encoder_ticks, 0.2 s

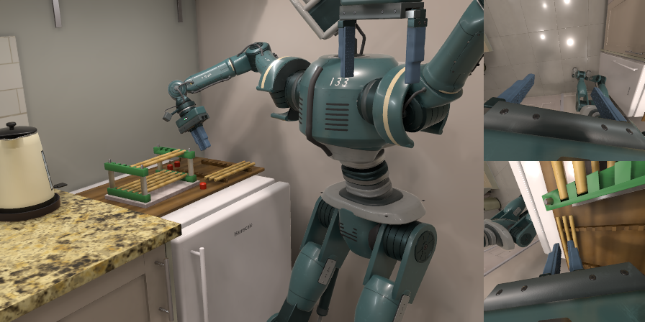R joints 61 119 -83 97 -56 92 -47, 150 -541 129, -17 48 -86, 30 -81 -51, 15. L joints -8 139 20 77 137 -105 6, 388 412 454, 0 0 -100, 0 -100 0, 110. Torso joints 412. Base. Camera 960 920 535, -53 -81 -27, -83 56 -4
2737,3407,1108,3152,1410,3095,1510,15,1954,3627,2275,2920,3605,854,2115,110,412,0,0,2048

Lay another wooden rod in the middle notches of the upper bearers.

2738,3397,997,3111,1428,3059,1429,15,1953,3629,2276,2919,3605,854,2115,110,412,0,0,2048
